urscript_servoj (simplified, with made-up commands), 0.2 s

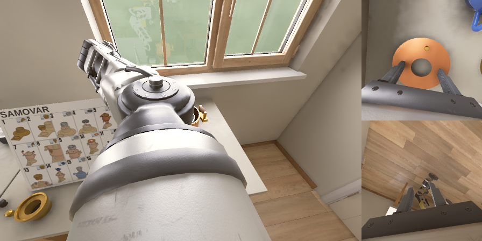R joints 0 125 17 119 -52 86 80, 320 -319 364, 0 0 -100, -73 -68 0, 42. L joints 87 121 -126 72 -74 54 -47, 30 687 25, 0 0 -100, 13 -99 0, 83. Torso joints 401. Base. Head 80 43. Camera 55 81 528, 13 72 -69, 98 -18 0
right: servoj([-0.0015, 2.1787, 0.2967, 2.0714, -0.9009, 1.5063, 1.3972])
right: rq_move(158)
left: servoj([1.5221, 2.1195, -2.2044, 1.2640, -1.2981, 0.9433, -0.8269])
left: rq_move(62)
set_torso([0.401])
set_base([0.000, 0.000, 0.0000])
set_head([1.3896, 0.7560])

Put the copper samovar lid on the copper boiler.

right: servoj([-0.0001, 2.1774, 0.2956, 2.0708, -0.9014, 1.5075, 1.3961])
left: servoj([1.4961, 2.1353, -2.1577, 1.2872, -1.3097, 0.9657, -0.8159])
left: rq_move(52)
set_head([1.3872, 0.7564])
